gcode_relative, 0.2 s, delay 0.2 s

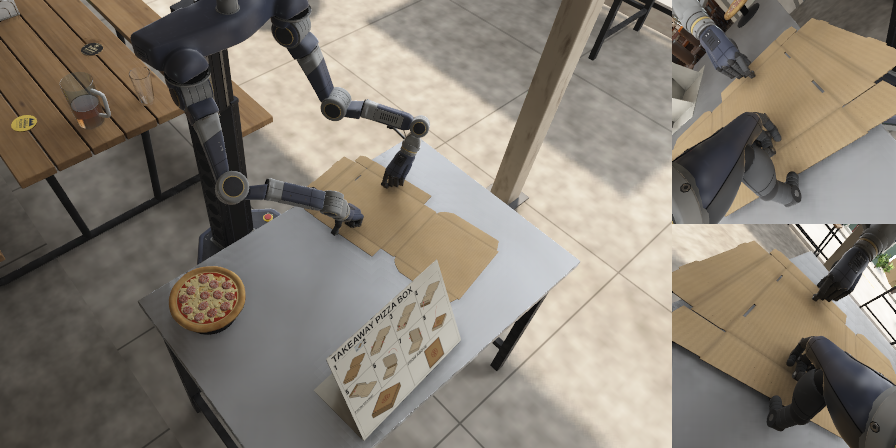R 507 -5 850, 0 -11 -99, 1 99 -11, 33, tips 18 11 110, 17 74 106, 6 44 74, -10 40 66, -21 39 60. L 509 278 852, 0 11 -99, 1 99 11, 34, tips 18 -11 110, 17 -76 107, 6 -44 74, -10 -40 66, -21 -39 59. Base. Camera 1205 -977 2389, -37 49 -79, 77 64 4

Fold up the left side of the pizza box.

T1 G91 G1 X-0.1 Y2.2 Z2.1 A-2.2 B0.2 C0.4 S17.2
T1 M100 (thumb) -1.2 1.3 -1.8
T1 M100 (index) -0.1 1.3 -0.1
T2 G91 G1 X-0.5 Y-2.0 Z2.8 A2.5 B-0.3 C-0.1 S17.5
T2 M100 (thumb) -0.3 -1.3 -2.1
